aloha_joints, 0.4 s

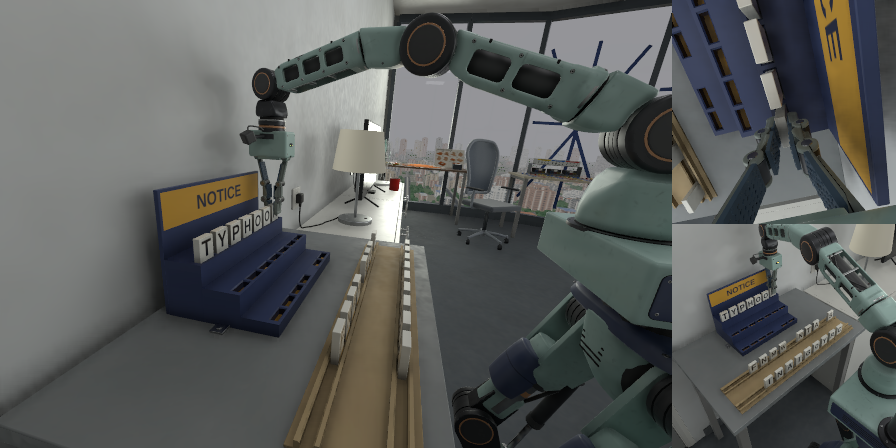R joints 10 64 -9 41 8 76 -105, 694 -153 135, -1 1 -100, 100 -2 -1, 11. Torso joints 373. Base. Camera 392 544 312, 18 -94 -28, -98 -21 6
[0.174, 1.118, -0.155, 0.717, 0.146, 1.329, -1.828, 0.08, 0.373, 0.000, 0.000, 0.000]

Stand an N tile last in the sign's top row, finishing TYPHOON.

[0.174, 1.117, -0.155, 0.723, 0.146, 1.322, -1.828, 0.22, 0.373, 0.000, 0.000, 0.000]
